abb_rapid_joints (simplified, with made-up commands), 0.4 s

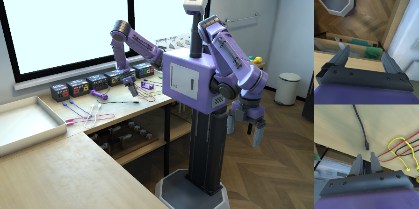R joints 134 9 -66 138 65 -65 135, 130 -423 64, -16 40 -90, -76 -63 -14, 26. L joints 159 -15 -59 114 52 -82 -43, 329 485 278, 0 0 -100, 0 100 0, 94. Torso joints 683. Base. Camera 1080 901 801, -58 -68 -45, -76 65 0
T_ROB_R: MoveAbsJ [133.6,8.7,-65.9,137.8,65.2,-65.3,135.4], v10, fine, tool0;
T_ROB_R: g_MoveTo 25.7;
T_ROB_L: MoveAbsJ [158.5,-15.1,-58.8,114.2,51.6,-82.2,-43.2], v10, fine, tool0;
T_ROB_L: g_MoveTo 94.0;
Set_torso [682.8];
Set_base [0.0,0.0,0.0];

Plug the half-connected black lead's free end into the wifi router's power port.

T_ROB_R: MoveAbsJ [133.1,9.5,-65.1,137.6,65.6,-64.2,134.7], v10, fine, tool0;
T_ROB_R: g_MoveTo 19.7;
T_ROB_L: MoveAbsJ [158.6,-15.2,-58.8,114.2,51.6,-82.2,-43.2], v10, fine, tool0;
Set_base [-0.1,0.0,0.0];
